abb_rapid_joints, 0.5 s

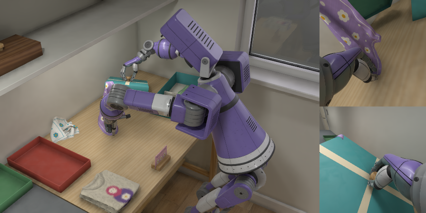R joints 105 41 -82 45 129 -58 -33, 664 -238 177, -12 43 -89, 87 48 12, 17, tips 16 33 123, 22 63 124, 5 68 124, -12 62 122. L joints 123 15 -145 78 49 -4 69, 593 43 16, 3 -2 -100, -73 68 -3, 9, tips 15 -31 125, 21 -53 126, 4 -55 126, -12 -60 121. Torso joints 425. Base. Camera -444 1368 1281, 41 -73 -55, -87 -49 0
T_ROB_R: MoveAbsJ [105.3,41.0,-82.1,45.4,129.1,-57.9,-33.2], vmax, fine, tool0;
T_ROB_R: g_MoveTo 17.0;
T_ROB_R: Set_thumb [15.8,33.1,123.5];
T_ROB_R: Set_index [21.9,62.5,124.2];
T_ROB_R: Set_middle [4.9,67.6,124.2];
T_ROB_R: Set_ring [-12.4,62.1,121.8];
T_ROB_L: MoveAbsJ [122.8,15.3,-145.0,78.4,49.1,-4.2,69.3], vmax, fine, tool0;
T_ROB_L: g_MoveTo 8.6;
T_ROB_L: Set_thumb [14.6,-30.7,124.9];
T_ROB_L: Set_index [20.8,-53.4,126.1];
T_ROB_L: Set_middle [3.6,-55.1,125.7];
T_ROB_L: Set_ring [-12.2,-60.2,121.3];
Set_torso [425.3];
Set_base [0.0,0.0,0.0];

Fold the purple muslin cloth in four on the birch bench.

T_ROB_R: MoveAbsJ [105.4,40.9,-82.1,45.2,129.2,-58.1,-33.3], vmax, fine, tool0;
T_ROB_R: g_MoveTo 2.1;
T_ROB_R: Set_thumb [18.7,58.1,113.5];
T_ROB_R: Set_index [19.9,45.3,117.9];
T_ROB_R: Set_middle [5.5,57.5,120.4];
T_ROB_R: Set_ring [-12.4,62.0,121.8];
T_ROB_L: MoveAbsJ [122.2,15.7,-144.4,78.2,48.7,-4.4,69.1], vmax, fine, tool0;
T_ROB_L: g_MoveTo 0.0;
T_ROB_L: Set_thumb [14.5,-41.9,124.1];
T_ROB_L: Set_index [20.8,-46.4,124.1];
T_ROB_L: Set_middle [3.5,-47.2,124.8];
T_ROB_L: Set_ring [-12.2,-52.4,121.4];
Set_base [-0.1,0.0,0.0];
